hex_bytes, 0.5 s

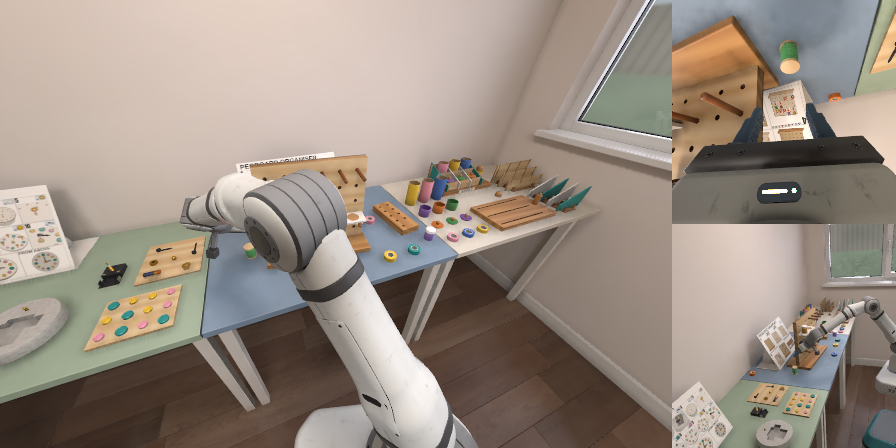R -309 457 581, 3 73 68, -100 1 2, 62. Base. Head -5 37. Camera 614, 0 60 80, 100 0 0

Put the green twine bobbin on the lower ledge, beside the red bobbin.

9738AAB677BE7B97D8709800800800800800
